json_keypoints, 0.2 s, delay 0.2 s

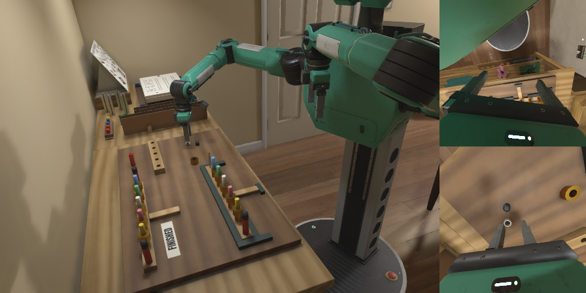R 421 -539 75, 0 1 -100, 67 74 1, 35. L 247 -38 294, -1 0 -100, 67 74 -1, 110. Base. Camera 1006 483 678, -51 -70 -50, -78 62 -8
{"right": {"points": [420.6, -540.4, 195.2, 402.6, -559.9, 75.0, 439.7, -519.1, 75.5]}, "left": {"points": [248.1, -37.5, 413.8, 290.4, 10.6, 293.3, 203.5, -86.1, 294.3]}, "base": [0.0, 0.0, 0.000]}

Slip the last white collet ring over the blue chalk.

{"right": {"points": [417.0, -555.9, 174.0, 399.0, -576.2, 53.9, 436.3, -535.6, 54.1]}, "left": {"points": [248.6, -37.1, 413.7, 290.8, 10.8, 293.1, 204.0, -85.9, 294.3]}, "base": [0.0, -0.1, 0.000]}
